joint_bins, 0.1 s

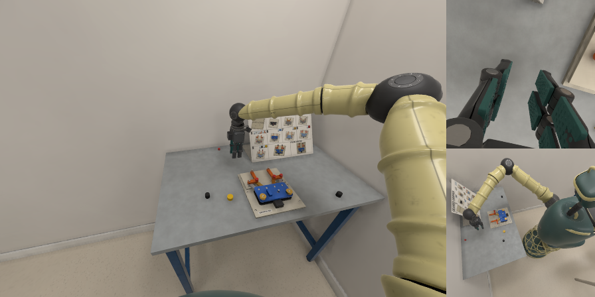R joints 118 23 57 91 116 69 131, 803 -41 94, 2 1 -100, -97 -25 -2, 34. Torso joints 559. Base. Camera 139 3 576, 82 3 -57, 4 -100 0

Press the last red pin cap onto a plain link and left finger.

124 121 129 117 128 128 125 77 128 128 128 128
